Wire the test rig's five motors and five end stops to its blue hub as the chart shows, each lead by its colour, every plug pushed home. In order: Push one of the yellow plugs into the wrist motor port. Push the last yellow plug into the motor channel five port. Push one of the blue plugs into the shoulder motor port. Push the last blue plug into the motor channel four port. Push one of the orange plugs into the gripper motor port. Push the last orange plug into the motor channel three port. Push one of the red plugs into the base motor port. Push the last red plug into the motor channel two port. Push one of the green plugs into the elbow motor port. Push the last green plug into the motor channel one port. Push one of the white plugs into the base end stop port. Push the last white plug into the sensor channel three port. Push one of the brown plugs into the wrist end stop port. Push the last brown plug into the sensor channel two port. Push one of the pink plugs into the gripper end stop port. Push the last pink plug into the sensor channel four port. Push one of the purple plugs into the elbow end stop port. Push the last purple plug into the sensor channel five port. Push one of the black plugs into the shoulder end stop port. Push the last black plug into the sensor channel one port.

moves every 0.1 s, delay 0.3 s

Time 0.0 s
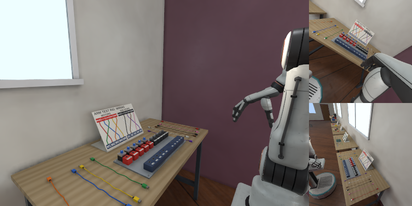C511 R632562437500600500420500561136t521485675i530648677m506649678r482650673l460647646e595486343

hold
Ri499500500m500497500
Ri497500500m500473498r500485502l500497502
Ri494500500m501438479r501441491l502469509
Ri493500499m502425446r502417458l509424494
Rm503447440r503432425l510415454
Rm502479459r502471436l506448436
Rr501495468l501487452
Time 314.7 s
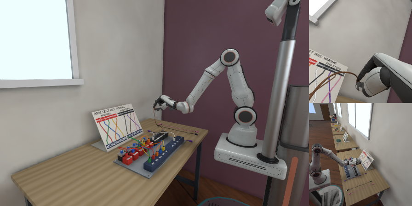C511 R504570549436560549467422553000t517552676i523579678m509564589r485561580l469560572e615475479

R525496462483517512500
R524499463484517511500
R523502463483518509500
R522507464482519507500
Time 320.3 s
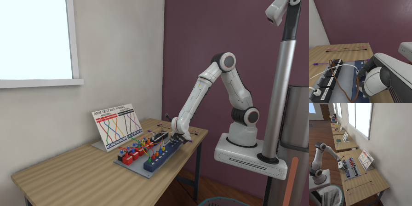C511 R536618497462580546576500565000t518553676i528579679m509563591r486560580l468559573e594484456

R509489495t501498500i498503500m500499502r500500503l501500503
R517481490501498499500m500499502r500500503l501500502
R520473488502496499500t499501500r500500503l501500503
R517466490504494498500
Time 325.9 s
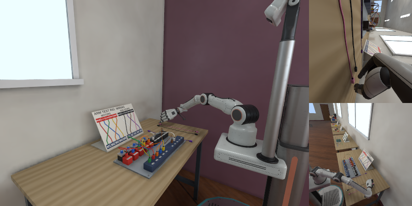C511 R519628631424556532455490411008t521545677i522588678m509562605r486557594l470556585e611550551

Rt505499501
Rt506498501
Rt507497501
Rt506500501i500496500
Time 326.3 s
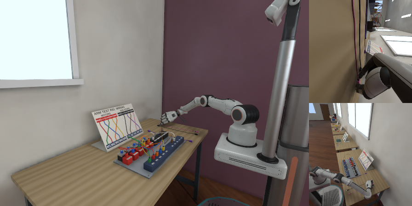C511 R519633631424556533455490411006t517547676i522588678m509562606r486557594l470556585e611554551

Rt505503501i500494500
Ri501494500
Rt504504500i501492499
Rt504505500i501491499
Rt504505500i501491499
Rt504505500i501490499
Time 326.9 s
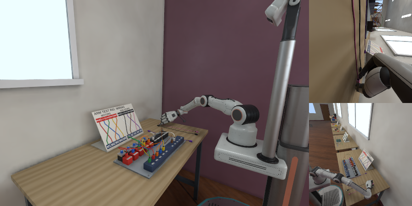C511 R519633631424556533454490411004t517549677i522586679m509562606r486557594l470556585e611554551

Rt504501500i501492499
Rt504507498i502488496m500500498r500500498l500500499
Rt505514495i503482493m500499495r500500496l500500496
Rt505519494i504478491r500500496l501500496
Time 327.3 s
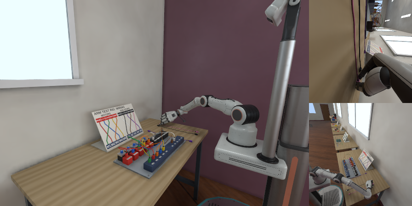C511 R519632631424556533455490411000t517552677i522583680m509562606r486557594l470556585e611554551

Rt505517495m500500495r500500496l501501496
Ri504478492m500500495r500500496l501501496
Rr500500496
Rm500500496r500501496l500501497
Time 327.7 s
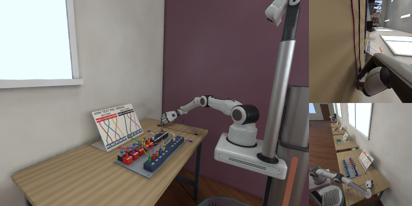C511 R519632630424556532455490411000t518554676i522582679m509561601r486557590l470556581e611555551

R501504498t505519494i505475491m500500496r500501496l500501497
R501499498t505521492i505472489m500500496r500501496l500501497
R501490498m500500496r499501497l500501497
R501473499m500501497r499501497
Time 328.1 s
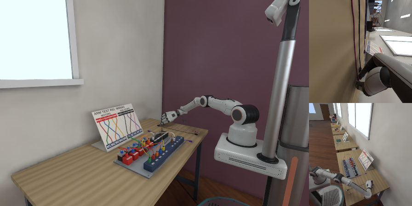C511 R519632630424556532455489411000t518554676i522582679m509562595r486557585l470557577e611555551

R501452499t505523492m500501497r499502498l500501498
R501436498
R502428498t505521493i504476491m500502498r500502499l500501499
R505424496t505523492i505474490r500502499
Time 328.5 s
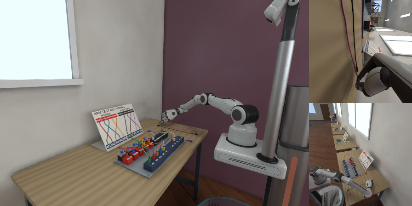C511 R519628630424556532454490412000t518553676i523580679m509562591r486558581l469558573e611550551

R510427492
R517429489
R524436485
R531442482
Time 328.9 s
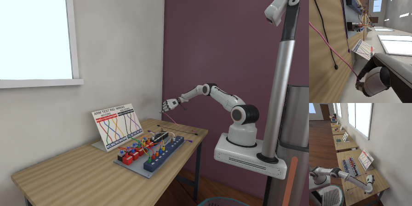C511 R520599630425557533454490412000t518553676i523580679m509564589r486560580l469560572e613530547

R537447478
R543456474t507524492
R548463471
R548468471
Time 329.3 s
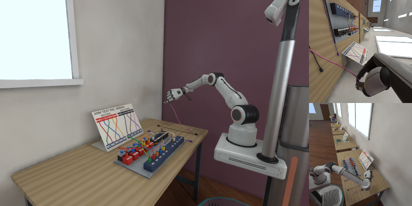C511 R529571624425557533454490412000t518553676i526579679m509564589r486561579l468560572e619509537

R545472473
R538478478
R532481481
R525483485
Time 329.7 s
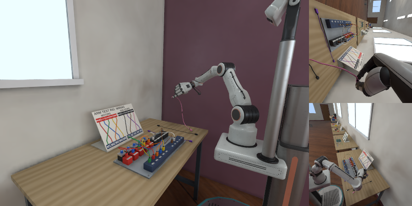C511 R551552610424556534454491412000t518553676i526579679m509564589r486561579l469560572e629491523

R518484489
R511484493t508523492
R508483496499501501500
R509477503499507511500
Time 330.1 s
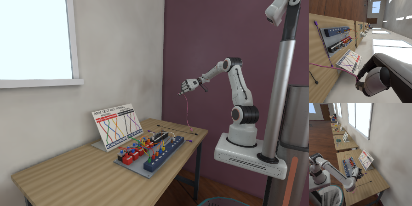C511 R562545602424556533454490412000t518553676i526579679m509564589r486561579l469560572e635483513

R510472508498513522500t508521493i500477491
R509472513497518528500t508524492i501475490
R505477516496521531500
R499484518495524532500
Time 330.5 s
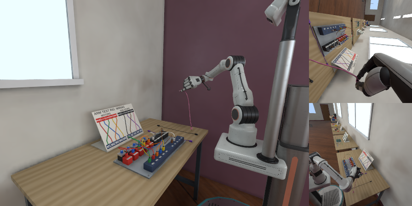C511 R567535602421548538449484415000t519553676i526579679m509564589r486561579l469560572e637481508

R494489519495526532500
R487494517495526529500
R482499515494525525500
R476501514494525521500
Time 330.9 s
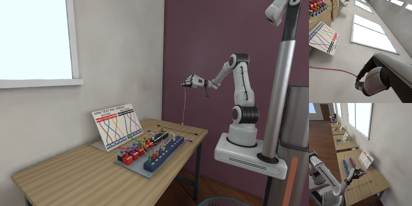C511 R569525609422519559439459432000t520553676i525580679m509564589r486561579l468560572e640478503

R470503513495524517500
R466503513495523515500
R461503514493524514500
R456503514492524513500
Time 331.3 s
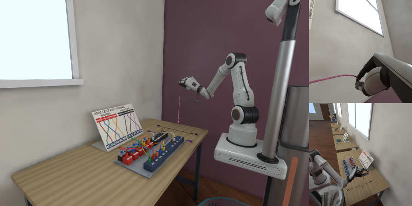C511 R562523620450498586440429463000t520553677i525580679m509564589r486561579l468560572e634478501

R453503513491523512500
R451504515489522513500
R449504516487522514500
R452505515485520515500
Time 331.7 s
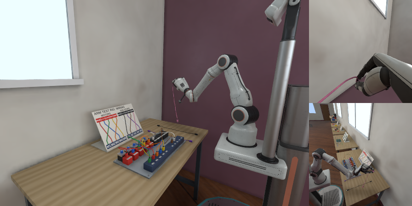C511 R547524628482500598449415491000t520552677i525580679m509564589r486561579l469560572e621480502

R459506511484517515500
R464505511484515516500
R467506511483512517500
R470507511482509518500
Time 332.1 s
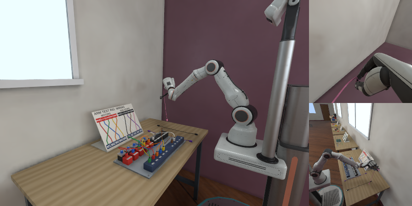C511 R529527637511519598471407522000t520552677i525580679m509564589r486561579l469560572e602489505

R474507511482507519500
R475509512481505520500
R477511512479503521500
R481511510480501520500
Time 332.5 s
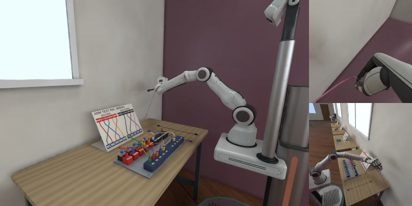C511 R516532642518547586502412548000t520552677i525580679m509564589r486561579l468560572e588500508

R487509507483499517500
R491506504487498513500
R494502502493498508500
R497503498
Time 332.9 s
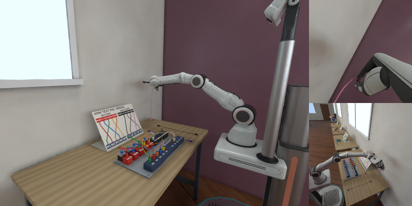C511 R506539646504573568529434569000t520552677i525580679m509564589r486561579l469560572e581512514

R501507493499499501500t506522492i502478491
R504513485t505515495i500485494
R507518479499500502500t505512496i500488496
R509525471496501505500t505514496i501487496
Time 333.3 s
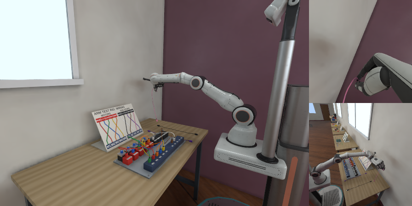C511 R503542647495579561534444575000t520552677i525580679m509564589r486561579l469560572e580515516

R512528465492501508500t505517495i502485495
R515526459486502512500t504519494i503482494
R518520454481503516500t503521493i503479492
R521518447477503519500t504523492i504477491
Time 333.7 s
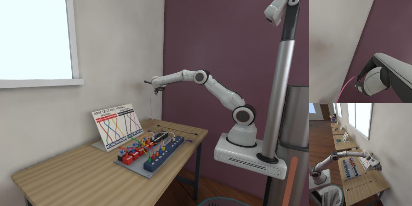C511 R505551636490580558537449577000t522552677i523581679m509564589r486561579l468560572e585505510

R522519441475503521500t504525491i504475490
R524525435475504521500
R524532431477505520500
R523539430480506516500
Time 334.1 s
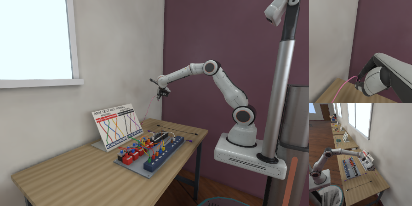C511 R510560617472587541549476584000t521552677i523580679m509564589r486561579l468560572e596490500

R522545431484506513500
R518546437490505508500
R516544444496504503500
R512543452502503498500
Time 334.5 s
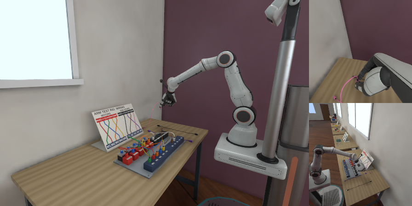C511 R518576582444581518556521580000t521552676i523580679m509564589r486561579l468560572e613478487

R509542459507502495500
R506541466510502493500t503522492i503477491
R503537473511501492500t503520493i503480492
R502531480510501492500t503521493i503479492
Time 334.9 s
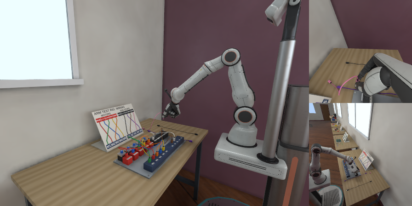C511 R523595559443579521561523576000t521552676i523580679m509564589r486561579l468560572e616475481

R502522486508501494500t504524491i504476491
R501513492505500496500t504522492i504478492
R501507496t503516495i503484495
Rt502511497i502487496
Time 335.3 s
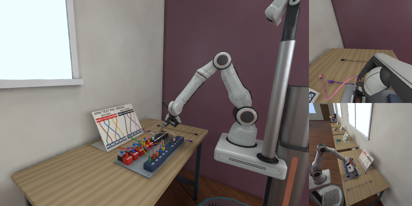C511 R525610549453581535564504577000t520552676i523580679m509564589r486561579l468560572e602480480

hold
R502499500
Rt502512496
hold
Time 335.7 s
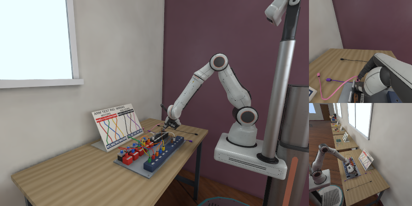C511 R525613548455581538564500577000t520553676i523581679m509564589r486561579l468560572e597483479

hold
hold
R502500501
hold
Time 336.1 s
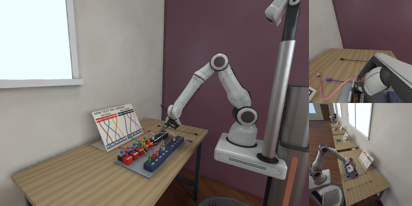C511 R525613548455581537564500577000t519552676i522581679m509564589r486561579l468560572e597483479

hold
hold
R500500499500500499500
R499502499
R499503499
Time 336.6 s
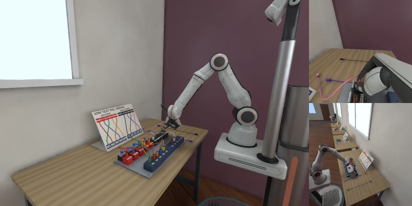C511 R526614548455581537564500577000t519552676i522581679m509564589r486561579l468560572e597483479

R500504500
R501503500
R501502500
R501502500t501512497
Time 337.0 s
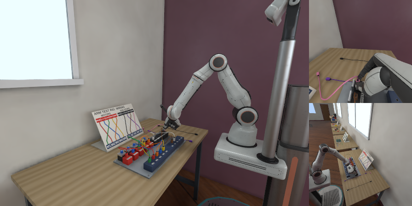C511 R525615548456582537564500577000t519552676i522581679m509564589r486561579l468560572e596483479

R501502500
Rt501513496i502486495
R501501500t502516495i503483494
Rt502518494i503481494
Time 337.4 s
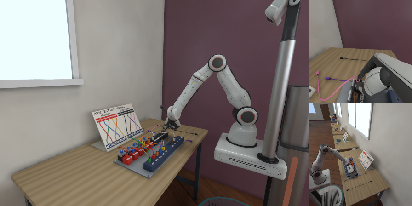C511 R525616548456582537564500577000t519552676i523581679m509564589r486561579l468560572e595484480

Rt503521493i504479493
Rt503526490i504474489
R501503500t504531487i505469486
R501505500t505532487i506468486
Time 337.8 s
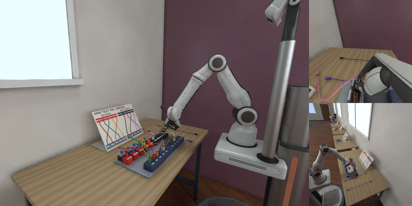C511 R525616548456582537564500577000t518552676i523580679m509564589r486561579l468560572e595484480

R501506501t505531488
R501506501
R501507501
R501509501
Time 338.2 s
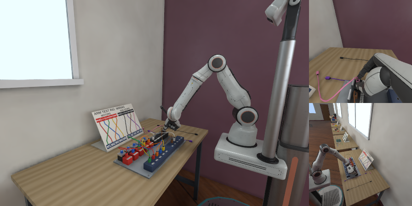C511 R525617547455581537564500577000t517554676i525580679m509565589r486561579l468560572e594484480

R501510501
R501510501
R501508501t506530488
Rt507530488i504467485
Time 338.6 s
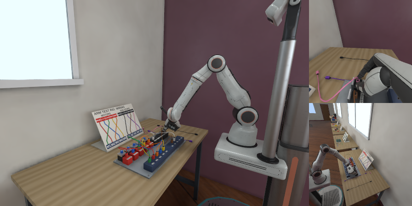C511 R525618547455581537564500577000t517554676i524580679m509565589r486561579l468560572e593485480

hold
hold
R501505501t503515495i501483494
R501502501t499500500i499500500
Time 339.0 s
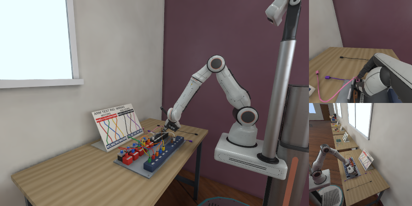C511 R525618548455581537564500577000t518554676i525580679m509565589r486561579l468560572e593485480

R501500501t500499500i500501500
R501499500t500499500i500501500
R501498500t500499500i500501500
R501495500t501498500i500502500
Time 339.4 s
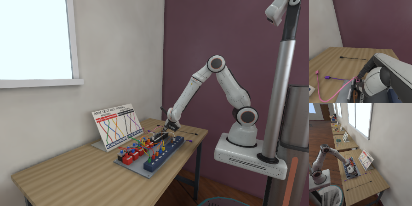C511 R525618548455581537564500577000t518552676i524581679m509565589r486561579l468560572e593485480

R505485497t502492500i498507499m500498506r500498505l501498504
R509473494t503493500m500500506l500499505
R511461492t502496500i498504499m500499506r500496506l501497508
R510455493501499500500t502500500m500497507r500498507l500499505
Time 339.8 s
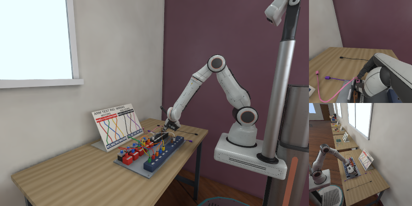C511 R525617548456582537564500577003t518550676i525584679m509564589r486561579l469560572e594485480

R501456501505493498500i499499500m500497507r500499506l500500504
R491464510511486496500m500498506r500501505l501500502
R484478515515480495500m499500503r500500503l501500502
R481490517518477495500m499501503r500500503
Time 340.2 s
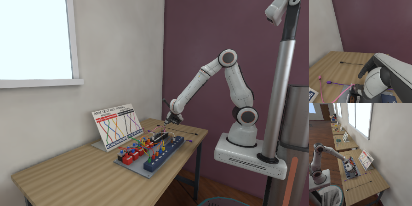C511 R528602544455581537563499577010t521544676i522589678m509562597r486557587l469557580e607477475

R480496518518476496500l500499502
R480498518517476497500m500501502
R481499517515477498500m500501502l501499501
R482500518513478498500l501499501
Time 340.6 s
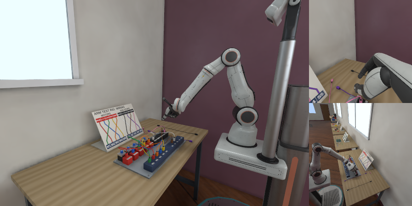C511 R521592552450577540535475590008t521545676i522588679m509561603r486557593l469557583e611476475

R481501518511478498500
R481501519511478498500
R481501519510478498500
R481502519510478497500
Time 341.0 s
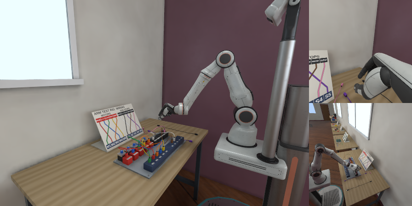C511 R512591560442572537501455589009t521545676i522588679m509562606r486557594l470555584e608478481

R481503520510478497500
R480503520510477496500
R480504520510477495500
R480505520511476494500
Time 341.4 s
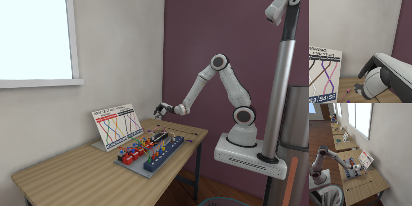C511 R503592568436571528470443577009t521545676i522588679m509562606r486557594l470555585e605482492

R480505520513475493500
R480506520514475492500
R480507519516476490500
R480507518517477489500
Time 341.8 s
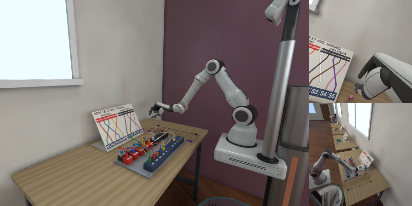C511 R494594575435574517445438556009t521545676i522588679m509562606r486557594l470555585e603488505

R479508518518477489500
R478510518521477487500
R478513518524477485500
R478513517526478484500
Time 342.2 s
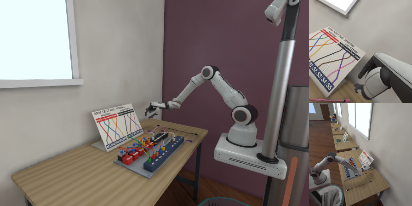C511 R484598584443582512419442511009t521545676i522588679m509562606r486557594l470555585e599497516

R478514516526479484500
R481512513523483487500
R486509510517488490500
R492504506511493494500
